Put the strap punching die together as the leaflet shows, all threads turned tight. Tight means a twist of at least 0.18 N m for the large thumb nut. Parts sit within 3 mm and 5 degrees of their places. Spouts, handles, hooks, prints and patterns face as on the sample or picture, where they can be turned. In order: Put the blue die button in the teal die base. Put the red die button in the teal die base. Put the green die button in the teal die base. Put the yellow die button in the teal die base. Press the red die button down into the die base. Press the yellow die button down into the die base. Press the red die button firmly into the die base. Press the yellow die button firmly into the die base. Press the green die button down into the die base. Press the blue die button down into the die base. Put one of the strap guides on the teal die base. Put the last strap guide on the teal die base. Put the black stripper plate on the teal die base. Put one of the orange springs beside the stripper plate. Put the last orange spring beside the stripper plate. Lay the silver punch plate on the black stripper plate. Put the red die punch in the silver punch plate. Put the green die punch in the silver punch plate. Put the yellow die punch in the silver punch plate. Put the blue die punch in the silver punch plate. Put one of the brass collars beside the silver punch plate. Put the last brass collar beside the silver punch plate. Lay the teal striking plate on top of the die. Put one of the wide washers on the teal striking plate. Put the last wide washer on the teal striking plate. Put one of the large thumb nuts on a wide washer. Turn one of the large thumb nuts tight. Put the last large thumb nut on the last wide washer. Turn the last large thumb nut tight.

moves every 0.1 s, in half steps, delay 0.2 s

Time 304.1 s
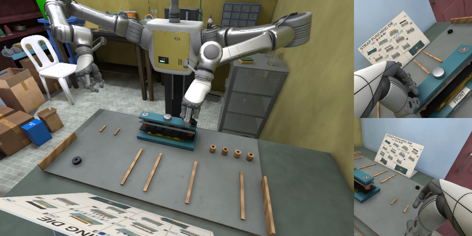C539 R418590412533594491490494401017t516528622i517574624m507547580r489544571e352522508 L513598372499600500544500590010t517459632i524440632m506426635r489453560e609531423

L501478503t495501500i500499500m500505498
L501472503t496500500i500501500m499506499r500500501
L503470504t500499500m499504499
L501480503t499499500i500499500r501501502
L501490503t499505502i500498501m500498502r501502505
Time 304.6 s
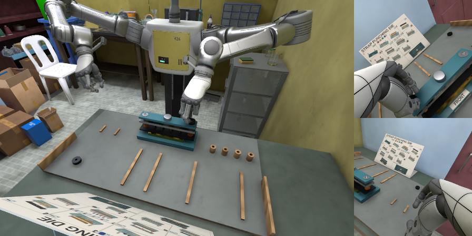C539 R418590412533594491490494401017t516528622i517574624m507547580r489544571e352522508 L513593372499600500544500590012t517461633i525435634m507431634r488453560e609530424

Lt499502502i500501501m500501502r501503511
Lt500500501m500503501
Lt501496500i500505500m500506500
Lt501495500i500505500m500506500
Li500505500m500505500
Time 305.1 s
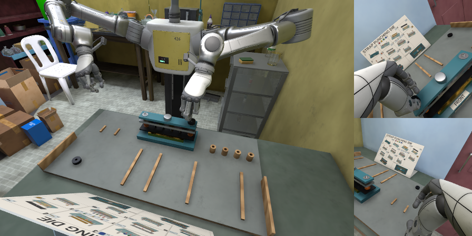C539 R418590412533594491490494401017t516528622i517574624m507547580r489544571e352522508 L513592372499600500544500590012t516462634i525436636m507432636r490457571e609528424

Lt501496500i500505500m500506500
Lm500503500
L500498500500496500500t499505500i500494500m500497500
L503498499498490499500t498510500i500489500m500492500
L506498496499484497500t498513500i500486500m500489500
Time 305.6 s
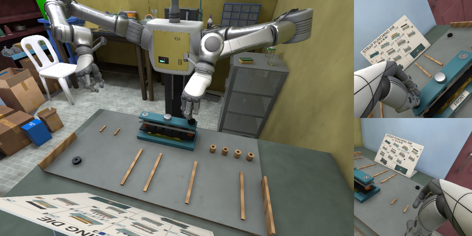C539 R418590412533594491490494401017t516528622i517574624m507547580r489544571e352522508 L513592372499600500544500590000t517457634i525443636m507440636r490457571e609528424

L510498493501478498500t498512500i500488500m500489500
L510498493500480500500t498510500i500490500m500490500
L509500495498484499500
L505506498498490499500
L502510501500496500500
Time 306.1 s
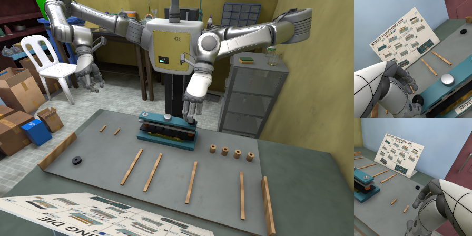C539 R418590412533594491490494401017t516528622i517574624m507547580r489544571e352522508 L515591370500600500530500595033t515473634i525425636m507425636r490457571e608528423

L502516501
L502520501e494502495
L501518503e494502495
L501512503e496508494
L501508503
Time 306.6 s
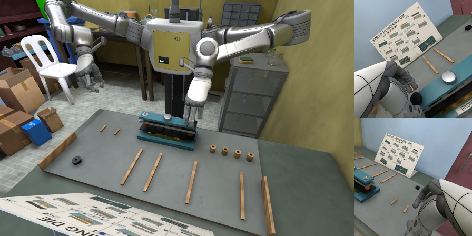C539 R418590412533594491490494401017t516528622i517574624m507547580r489544571e352522508 L515596370500600500527500596036t514475634i525423636m507423636r490457571e607529422

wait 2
Lt500498500i500501500m500501500
L502498501t501495500i500504500m500505500
L504498500t501494500i500506500m500506500
Lt501494500i500506500m500506500
Lt501495500i500506500m500506500
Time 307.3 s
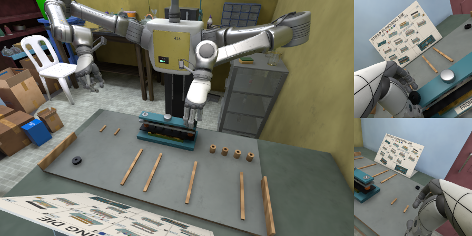C539 R418590412533594491490494401017t516528622i517574624m507547580r489544571e352521508 L515597370500600500527500596034t515474634i525424636m507424636r490457571e607530422

Lt500501500i500506500m500506500
L502498501500502500500i500503499m500501499
L501498503500518500500t502482495i499508497m499508496r500500499
L501498503500536500500t504465487i498514495m499515493r500500497
L503498504500546500500t506454478i497521492m499521490
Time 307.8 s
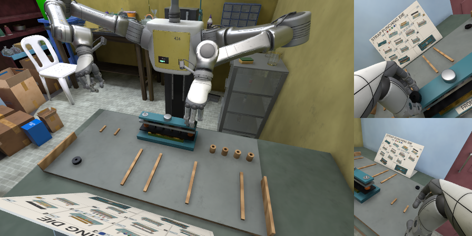C539 R418590412533594491490494401017t516528622i517574624m507547580r489544571e352521508 L515597369500600500527500596025t515471635i526431636m507430636r490457571e607530422

L502496501499544502500t506456479r500500497
L500496500499528502500t505458479i496522491m499521490r500500497
Lt505458479r500500497
Lt505458479m500521490r500500497
Lt505458479i498523491r500500497
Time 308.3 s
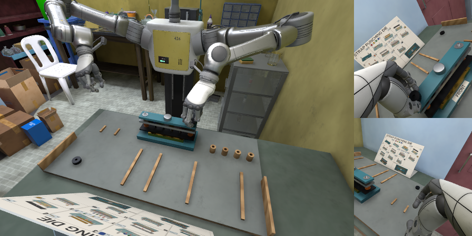C539 R418590412533594491490494401017t516528622i517574624m507547580r489544571e352521508 L516597370500600500556500583020t516467634i526431635m506431635r490456567e612531425

L500496500500504500500t505458479r500499497
L500496500500524500500t505458479r500499497
L499496502500542500500t505458479i495521491m499520490
L501498503500552500500t505457479r499499498e499484506
L499498502500550500500t505458479
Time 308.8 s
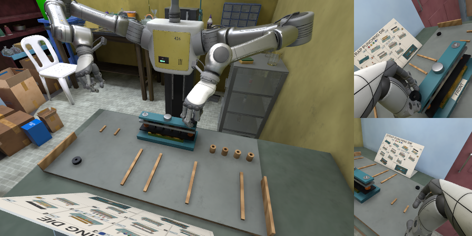C539 R418590412533594491490494401017t516528622i517574624m507547580r489544571e352521508 L516597370500600500563500578019t516467634i528432635m506432635r490456563e612531426

L500496500499532502500t505458479i496522491r500499499
Lt505458479r500498499
L500498500500504500500t504458479
Lt504458479i496523491
Lt504458479
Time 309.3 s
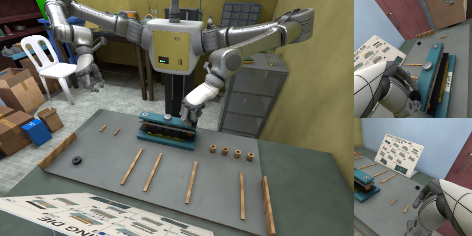C539 R418590412533594491490494401017t516528622i517574624m507547580r489544571e352522508 L516597370499600500584500554019t516467634i526431635m504432635r489454561e612529427

L500496500498504499500t504458480i497523491
L500498500498522499500t504458480
L501498498500542500500t504458479
L501498498500552500500t503458479
L498498499500552500500t503459480
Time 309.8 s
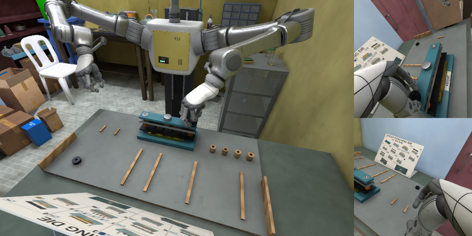C539 R418590412533594491490494401017t516528622i517574624m507547580r489544571e352522508 L516597370500600499588500548019t516467634i526431635m504432635r489453560e612529427

L498496504500534500500t503459479i495524490m502517491
Lt503459479m502516492
L497496505t503459479i495526489
Lt503459479
Lt501468487i496520493m501512495
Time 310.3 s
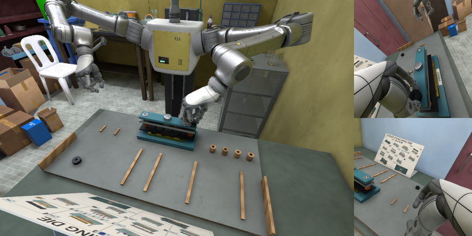C539 R418591411533594491490494401017t516528622i517574624m507547580r489544571e352522508 L516597369499600499598501518018t516466634i527430636m505435634r489453560e610531424

L498496504t500489497i498507498m500504498
L501496503t500501500i499499500m500500499
Lm500500499
L501498503501500498500i500499500m500500499
L500498504501488498500t500500499m500499500
L500498504500476500500t500502500i500498500m500498500
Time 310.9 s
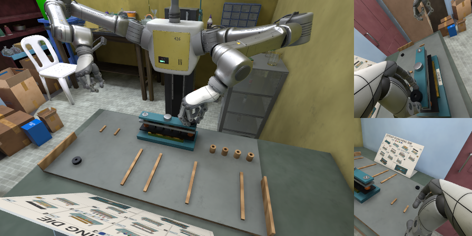C539 R418590412533594491490494401017t516528622i517574624m507547580r489544571e352522508 L516597369500600499598500517023t515469634i527428636m505432635r489453560e610531424

L499498506500468500500t499506499i499494499m501493500r500502503
L497500507500464500500t499508500i499493499m501489500r500501505e501484507
L497500507500466500500t499505500i499496499m502491500r500501506
L497498505499470502500i499500501m501497501r500501506
L498498504499482502500i499501501r500501505
